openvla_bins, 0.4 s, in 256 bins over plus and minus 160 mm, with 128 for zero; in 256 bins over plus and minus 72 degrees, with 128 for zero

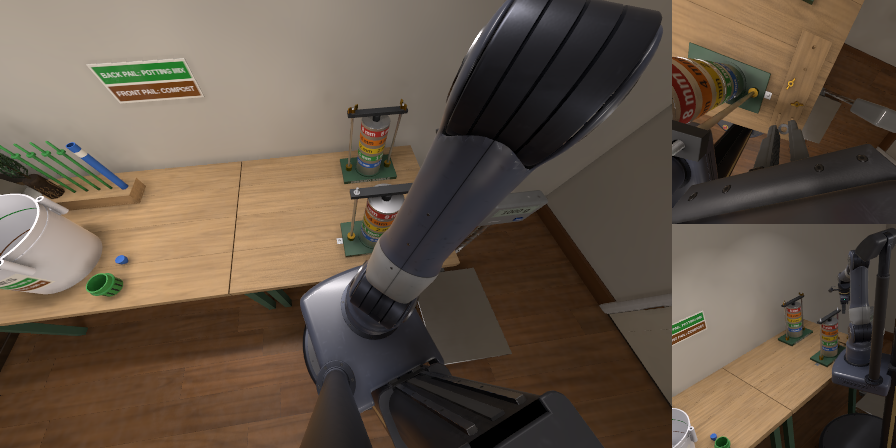R 308 -101 648, 1 48 88, 71 -62 33, 15. Base. Head -23 61. Camera 1555, 0 -49 -87

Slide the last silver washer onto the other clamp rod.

79 89 76 128 142 154 21 128 128 128 128 128
